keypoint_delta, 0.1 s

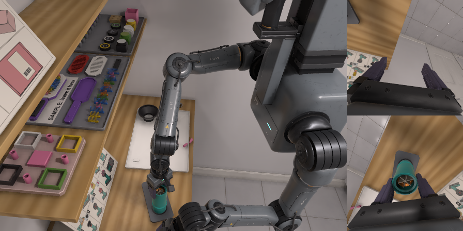R -17 1031 666, 0 100 0, -76 0 -64, 59. L -10 971 398, -46 88 -12, 13 -6 -99, 94. Base. Camera 1175, 3 67 74, 100 -4 0

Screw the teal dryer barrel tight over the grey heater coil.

R500501500505500485495500515 L500500500 B500500500
